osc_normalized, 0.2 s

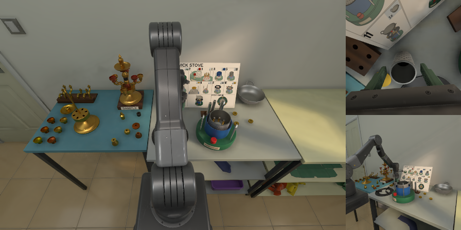R 639 -27 853, 0 0 -100, -59 -81 0, 78. Base. Head 0 48. Camera -88 0 1575, 67 0 -75, 0 -100 0

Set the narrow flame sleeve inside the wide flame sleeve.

[-0.001, 0.000, -0.012, 0.000, 0.000, 0.000, -0.41, 0.000, 0.000, 0.000, 0.000, 0.000]
